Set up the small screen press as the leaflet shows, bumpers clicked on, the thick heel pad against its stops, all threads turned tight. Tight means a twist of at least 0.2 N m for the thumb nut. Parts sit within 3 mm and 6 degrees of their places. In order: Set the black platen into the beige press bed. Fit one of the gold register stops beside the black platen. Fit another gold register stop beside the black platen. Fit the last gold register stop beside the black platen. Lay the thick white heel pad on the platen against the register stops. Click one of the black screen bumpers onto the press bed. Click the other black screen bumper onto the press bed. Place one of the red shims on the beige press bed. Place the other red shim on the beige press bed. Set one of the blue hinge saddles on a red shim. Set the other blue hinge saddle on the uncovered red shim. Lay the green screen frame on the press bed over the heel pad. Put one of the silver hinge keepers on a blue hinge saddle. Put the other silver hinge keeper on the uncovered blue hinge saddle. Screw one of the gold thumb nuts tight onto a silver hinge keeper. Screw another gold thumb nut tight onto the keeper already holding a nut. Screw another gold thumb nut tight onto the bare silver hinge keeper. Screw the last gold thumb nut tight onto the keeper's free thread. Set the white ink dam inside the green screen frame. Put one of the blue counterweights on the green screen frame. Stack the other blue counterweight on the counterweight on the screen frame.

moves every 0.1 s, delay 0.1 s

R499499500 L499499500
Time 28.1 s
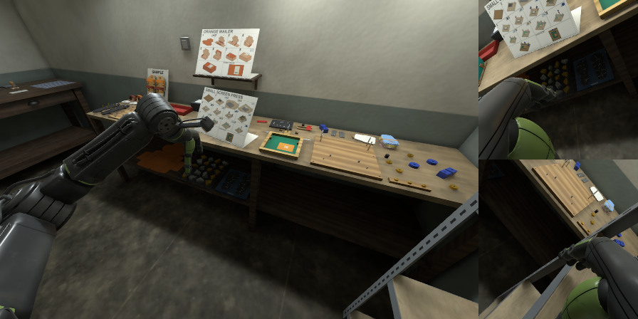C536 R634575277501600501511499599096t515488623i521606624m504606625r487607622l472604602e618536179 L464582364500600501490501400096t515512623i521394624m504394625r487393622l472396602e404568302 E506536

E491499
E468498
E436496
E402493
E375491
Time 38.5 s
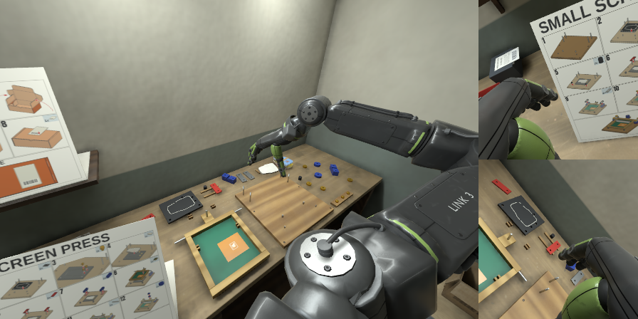C532 R523577365500600501419499558096t515488623i521606624m504606625r487607622l472604602e600537303 L374602242517598510564497423096t515512623i521394624m504394625r487393622l472396602e402598160 E446531

L508512465502504501500e525515474
L507511464501503502500e526513474
L508510464500503502500e525509474
L508508465498503503500e524505474
L508506467498503504500e523502476
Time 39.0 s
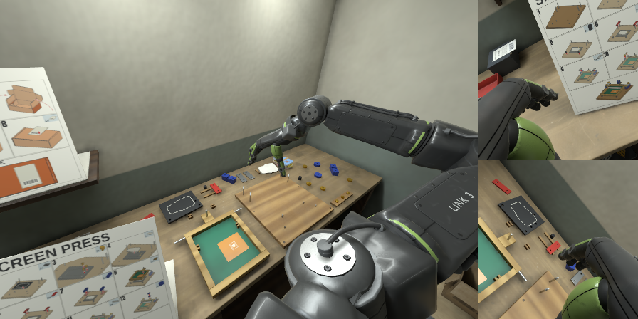C532 R523577365500600501419499558096t515488623i521606624m504606625r487607622l472604602e600537303 L379608224515598512559501419096t515512623i521394624m504394625r487393622l472396602e415606146 E446531

L508505468497503505500
L508504470497503505500
L507502473496503504500e519496480
L507501477496503504500e516493481
L506500480496503504500e514493483
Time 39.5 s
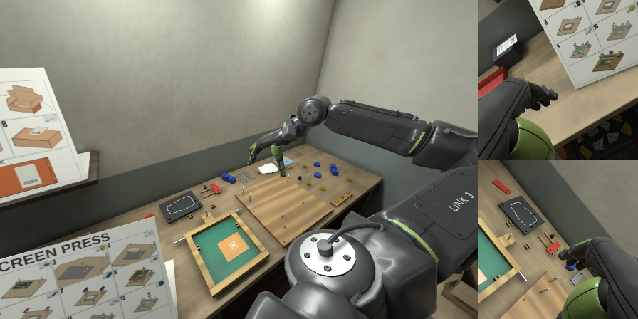C532 R523577365500600501419499558096t515488623i521606624m504606625r487607622l472604602e600537304 L383611208507599507554502416096t515512623i521394624m504394625r487393622l472396602e428607134 E446531

L506500483496503503500e512494486
L504499486497503503500e509494489
L503499489497502502500e507496492
L502499492498501502500e505497494
L501499496e503497496
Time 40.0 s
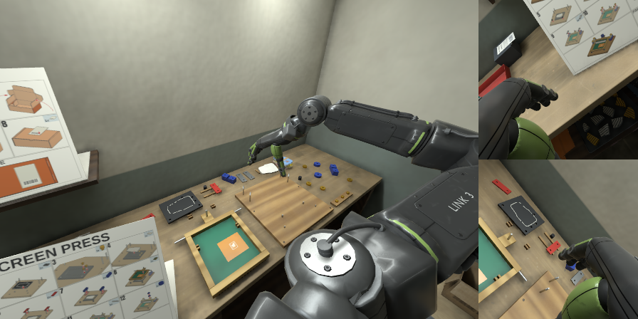C532 R523577365500600501419499558096t515488623i521606624m504606625r487607622l472604602e600537304 L386611199501600501550500413096t515512623i521394624m504394625r487393622l472396602e434604128 E446531

Le501499499
hold
hold
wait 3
R496499500500499499500
R491500499501496498500
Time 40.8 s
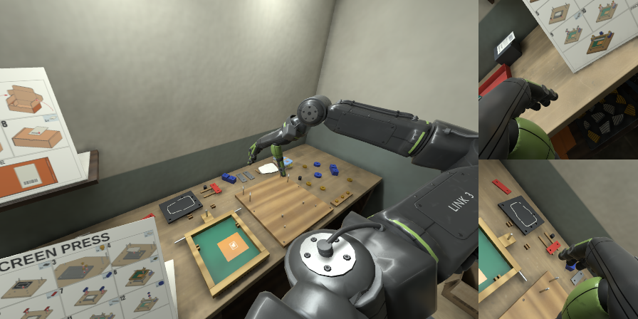C532 R523577365500600501419499558096t515488623i521606624m504606625r487607622l472604602e600537304 L386610198500600500550500413096t515512623i521394624m504394625r487393622l472396602e435603127 E446531

R485501498501494496500
R479502496502491494500e490495518
R473503495502488493500e486494523
R469504493502486493500e483497527
R465507490503485493500e480503531
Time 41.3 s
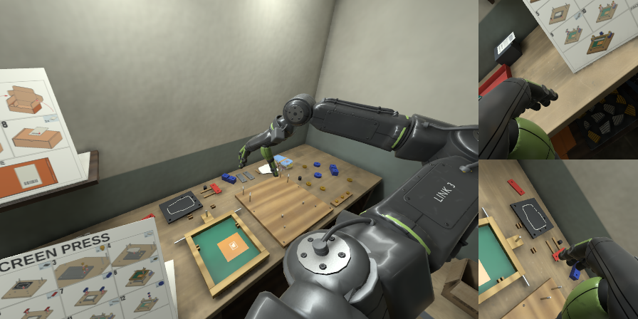C532 R515578364508600504412505547096t515488623i521606624m504606625r487607622l472604602e595536311 L386611198500600500550500413096t515512623i521394624m504394625r487393622l472396602e435603127 E446531

R462509487503483493500e477505533
R460511483502482494500e474510535
R460513481502482495500e473517535
R462515479501483497500e474523532
R465516477500483499500e473530529
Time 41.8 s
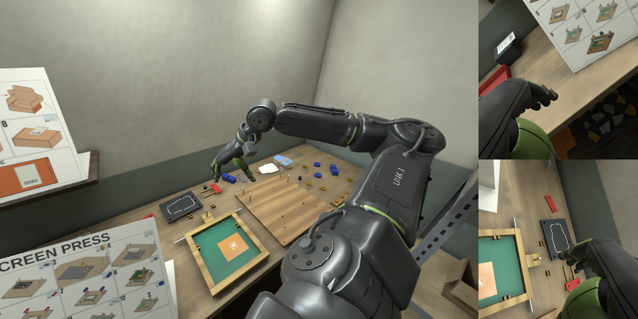C532 R495583357517598513403515518096t515488623i521606624m504606625r487607622l472604602e583540329 L386610198500600500550500413096t515512623i521394624m504394625r487393622l472396602e435603127 E446531

R468516477500485501500e475536524
R473516478499488503500e478541519
R478515480498491505500e481546511
R484514484497494506500e485549506
R491515488496497506500e492551498
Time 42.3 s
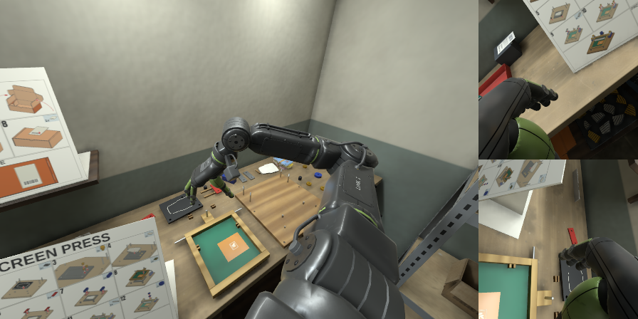C532 R479592345511598516401512493096t515488623i521606624m504606625r487607622l472604602e570561341 L386611198500600500550500413096t515512623i521394624m504394625r487393622l472396602e435603126 E446531

R498515492496501506500e494549492
R504515496496504506500e501547485
R509516498496506505500e503545481
R513514501496508503500e504539479
R516515503496509502500
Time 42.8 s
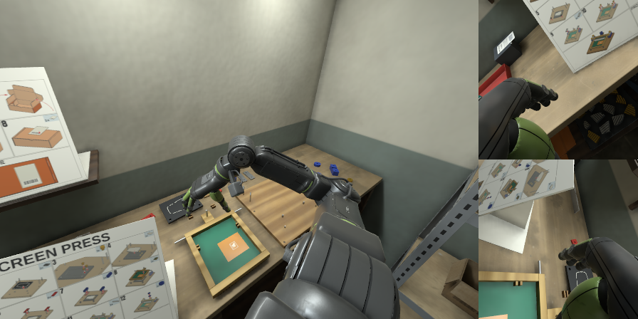C532 R478601341501600508400501496096t515488623i521606624m504606625r487607622l472604602e568586336 L386611198500600500550500413096t515512623i521394624m504394625r487393622l472396602e435603127 E446531

R518514505496510501500
R519513505497510500500
R518511504498509500500
R515510503498507500500
R511507502499505499500
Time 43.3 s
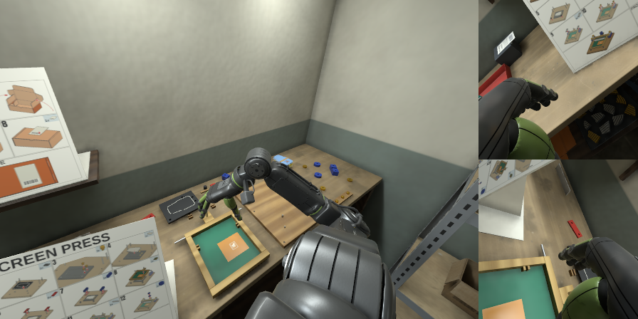C532 R488608343499600501401499513096t515488623i521606624m504606625r487607622l472604602e573601324 L386611198500600500550500413096t515512623i521394624m504394625r487393622l472396602e435603127 E446531

R507504501
R503501501500501499500
hold
hold
hold
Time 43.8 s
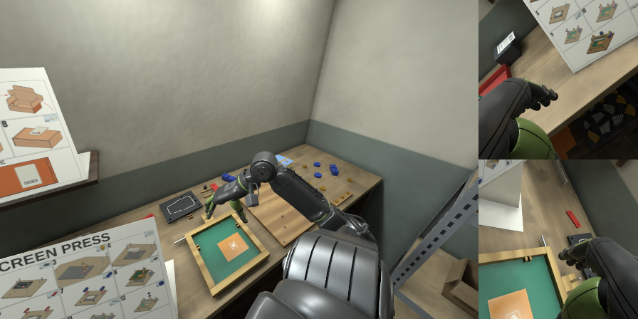C532 R491611344500600500402500518096t515488623i521606624m504606625r487607622l472604602e574603320 L386611198500600500550500413096t515512623i521394624m504394625r487393622l472396602e435603127 E446531

hold
Ri500501500
Rt500495498i500507497m500503498r500501499
Rt497486493i500515491m500511494r500507496l500503498
Rt500480487i500522486m500518488r500516491l500507495
Rt500482486i500519486m500519486r500517489l498516487
Rt501489490i500514488m500514489r500516488l498517484
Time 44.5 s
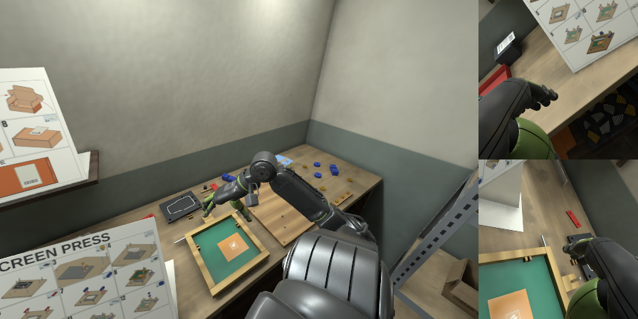C532 R491611344500600500402500518096t514471614i521621617m504620616r487618615l472608600e574603320 L386611198500600500550500413096t515512623i521394624m504394625r487393622l472396602e435603127 E446531

Rt501495494i500508491m500507494r500510491
Ri500501497l499506493
hold
R497499502500501500500t500504504i500495503m500497502r500495504l500501500
R492499506500503500500t500507505i500494504m500497501l500499501
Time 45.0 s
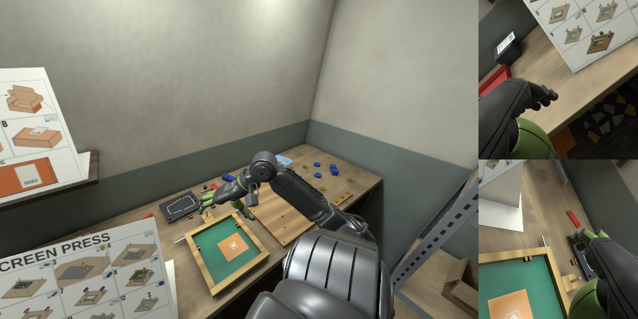C532 R491611344500600500402500518096t516464606i521630607m504630608r487631605l470622587e574603320 L386611198500600500550500413096t515512623i521394624m504394625r487393622l472396602e435603127 E446531

R484501514500506500500t500502502i500498502m500498502r500498502
R472509523500510500500t500505503i500497502m500498501r500499501
R463516531500513501500t500519510i500490505m500494503e477494522
R458521535500514501500t500501502i500501500m500500501e469500521
R456522536500515501500t500508505i500495503m500497502e461507518
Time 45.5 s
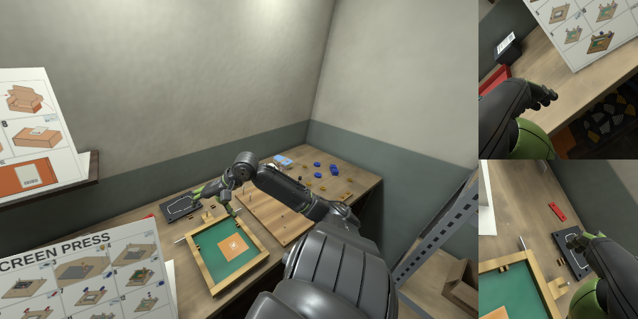C532 R478615355500600500406500534096t515478616i521620613m504624611r487626609l470621588e568599329 L386611198500600500550500413096t515512623i521394624m504394625r487393622l472396602e435603127 E446531

R455522536501516501500t500489494i500504498m500501501e454513513
R455522536501515501500t500492496e449516508
R455521536501515501500
R455522536501515500500
R455522536501515500500
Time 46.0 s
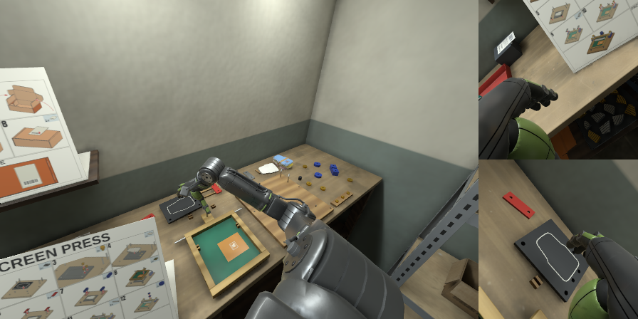C532 R454627375500600499419501559096t515469612i521624611m504625613r487626609l470621588e544605335 L386611198500600500550500413096t515512623i521394624m504394625r487393622l472396602e435603126 E446531

R456522535501515501500
R459523532501515501500
R466523526501513501500
R479521515501509501500
R491517506501505500500
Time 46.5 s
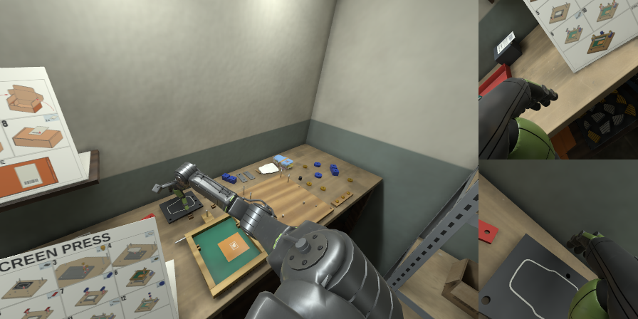C532 R434640391500600499436501577096t515468611i521624611m504625613r487626609l470621588e516605334 L386611198500600500550500413096t515512623i521394624m504394625r487393622l472396602e436603126 E446531

R498509502
hold
hold
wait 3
R501498499
hold
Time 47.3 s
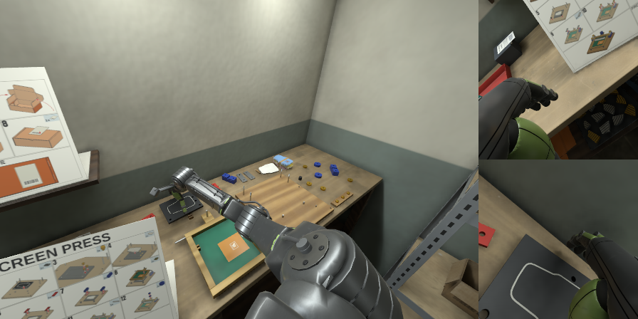C532 R433644392500600500439500579096t515468611i521624611m504625613r487626609l470621588e512606333 L386611198500600500550500413096t515512623i521394624m504394625r487393622l472396602e436603126 E446531

hold
hold
R502507501500500501500
R502515502
R501519501
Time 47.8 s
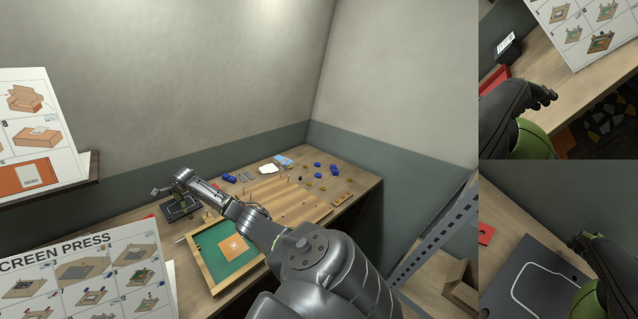C532 R433646393500600500438500579096t515468611i521624611m504625613r487626609l470621588e513606333 L386611198500600500550500413096t515512623i521394624m504394625r487393622l472396602e436603127 E446531

R500516501501500501500
R501510500
hold
Rt499501500
Ri500496504m500494505r500494505l501497504
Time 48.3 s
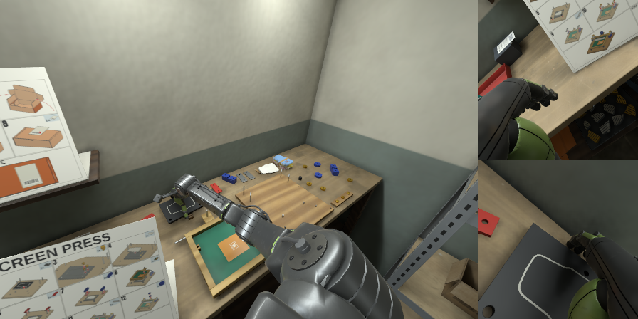C532 R433651393499600501439499579096t516468611i521624611m504625613r487626609l470621588e513608332 L386611198500600500550500413096t515512623i521394624m504394625r487393622l472396602e436603127 E446531

Ri500495504m500496503l501496505
Rt499505503i500499500m500499499r500496503
Rt499506504
Rt499508505i500500499m500500499r500498501l500498501
Ri500499501m500499501
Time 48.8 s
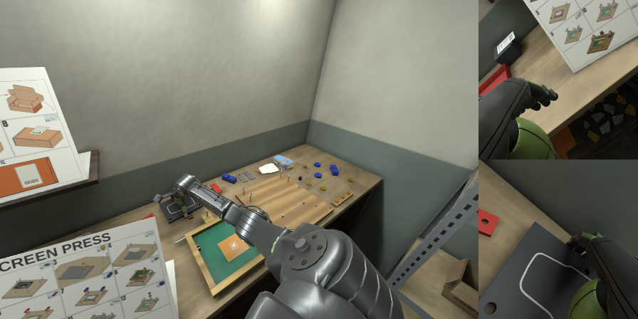C532 R433651393499600501439499579096t517472613i521622613m504623613r487620613l472615594e512608332 L386611198500600500550500413096t515512623i521394624m504394625r487393622l472396602e436603127 E446531

Rr500499500
Rt498504502i500498501m500499501r500499501
Rt498506503i500497502m500498502l500502498
Rt498507503i500496502r500498501
Rt499508504i500495503m500497502r500496501l499502499
Rt499509504i500494503r500496502
Rt499510504m500497501r500497501l499501499
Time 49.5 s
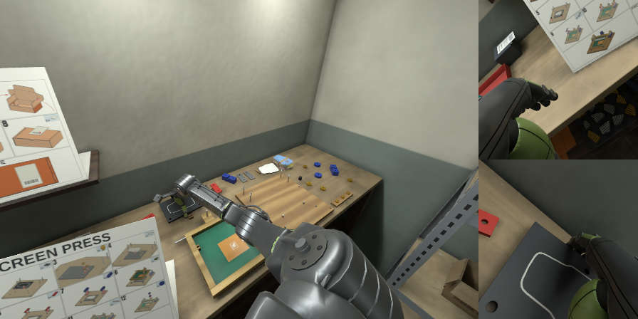C532 R433651393499600501439499579096t517475616i521621614m504620616r487620614l472613596e513608332 L386611198500600500550500413096t515512623i521394624m504394625r487393622l472396602e436603127 E446531

Rt499512504i500494503m500497501
R501499500t499512505i500493504m500496502r501497501
Rt498513505i500492504
hold
Rt499515506i500491504m500495501
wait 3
R501492500
R501484500i500492504r500496502
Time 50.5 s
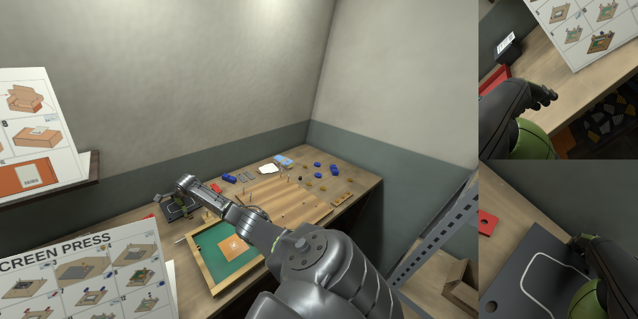C532 R433651393499600501439499579096t517477616i521620615m504620617r488620614l472613596e513608332 L386611198500600500550500413096t515512623i521394624m504394625r487393622l472396602e436603126 E446531

R500472500
R500463499
R501459499 L501499499
R501461500
R501470500
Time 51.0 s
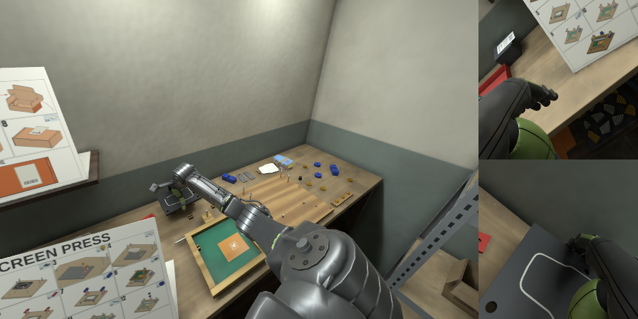C532 R433637393499600501439499579096t516477616i521620615m504620617r487619614l472613596e513605334 L386611198500600500550500413096t515512623i521394624m504394625r487393622l472396602e436603126 E446531

R500479500
R501489500t499514505m500496501r500495502
hold
hold
hold
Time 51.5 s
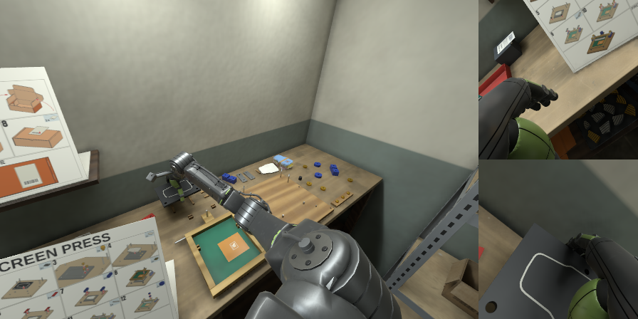C532 R433628393499600501439499579096t517477616i521620615m504620617r487619614l472613596e512602336 L386611198500600500550500413096t515512623i521394624m504394625r487393622l472396602e436603126 E446531

B499497496
B494489484
B488477467
B482465450
R507499503 B477457439
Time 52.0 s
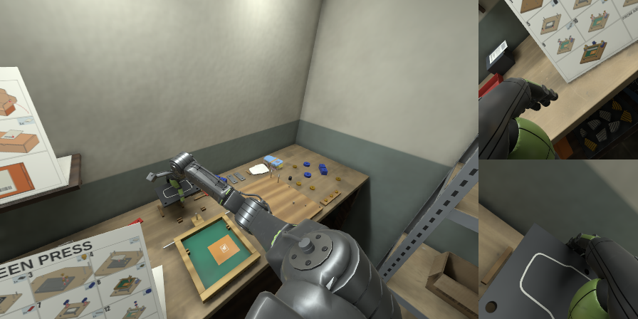C532 R434628394500600501438499579096t517477616i521620615m504620617r487619614l472613596e511602337 L388612198501600501550500413096t515512623i521394624m504394625r487393622l472396602e438603126 E446531

B474453433
B474454433
Ri499493503r500494503 B477458438
B481464448
B486473462
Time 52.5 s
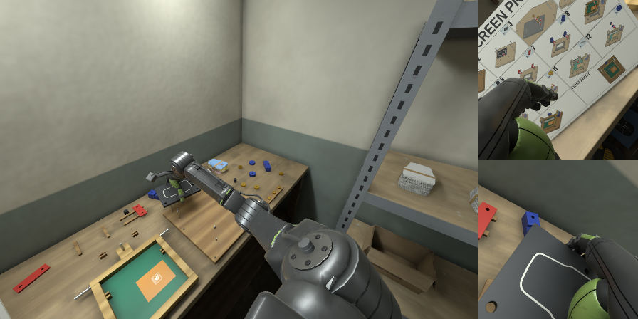C532 R433628392498600500439499579096t516477616i520620615m503620617r487619614l472613596e507602334 L386610197500600500550500413096t515512623i521394624m504394625r487393622l472396602e435603123 E446531

B492486479
hold
Rm501496501r501493503
hold
hold
